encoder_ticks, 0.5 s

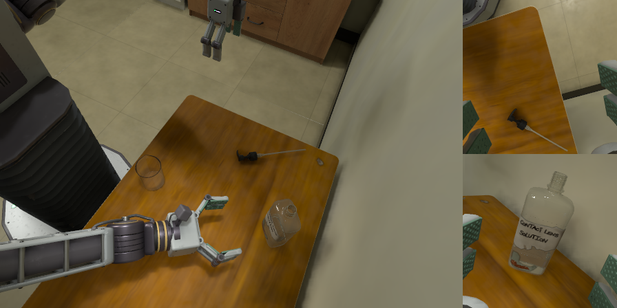R joints 111 21 -138 89 -35 -24 -26, 771 16 888, 75 60 -26, 63 -77 3, 112. L joints 139 65 -125 96 110 -98 26, 538 419 1033, 0 0 -100, 0 100 0, 112. Torso joints 206. Camera 802 -172 1524, -16 50 -85, 90 43 8
3310,2286,483,3058,1655,1774,1747,112,3629,2791,624,3144,3295,930,2348,112,206

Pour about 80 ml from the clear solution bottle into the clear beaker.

3296,2280,494,3046,1693,1761,1730,112,3629,2790,625,3143,3296,929,2348,112,205
